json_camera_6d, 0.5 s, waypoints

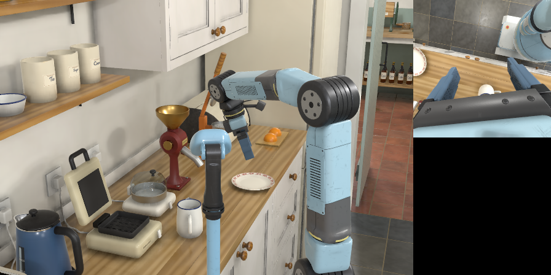R 132 39 1759, 34 89 32, 1 34 -94, 94. Camera 1855, -1 -94 -33
{"arm": {"position": [0.132, 0.039, 1.759], "rotation": [0.941, -0.319, -0.109, 0.005, 0.335, -0.942], "gripper": 0.094}}

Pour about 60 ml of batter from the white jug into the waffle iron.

{"arm": {"position": [0.054, 0.110, 1.764], "rotation": [0.686, -0.611, 0.394, 0.643, 0.257, -0.721], "gripper": 0.094}}
